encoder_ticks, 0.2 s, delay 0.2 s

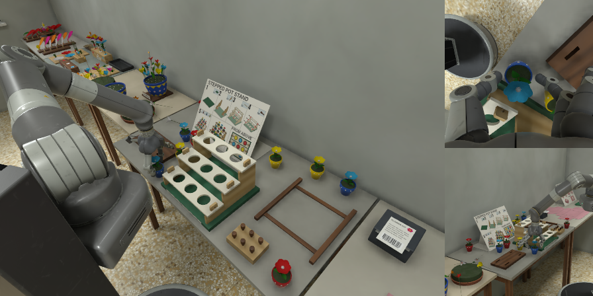R joints -61 75 -49 106 70 55 -58, 525 180 64, 0 0 -100, 99 13 0, 69, tips 0 -47 176, 30 125 157, 0 45 178, -30 123 158. Torso joints 927. Base. Camera -200 -419 856, 72 28 -63, 31 -95 -6
1348,2904,1491,3250,2839,2674,1384,69,0,-47,176,30,125,157,0,45,178,-30,123,158,927,0,0,2048

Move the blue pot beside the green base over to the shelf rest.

1350,2908,1495,3248,2845,2670,1383,64,0,-43,176,30,125,157,0,41,178,-30,125,157,927,0,0,2048
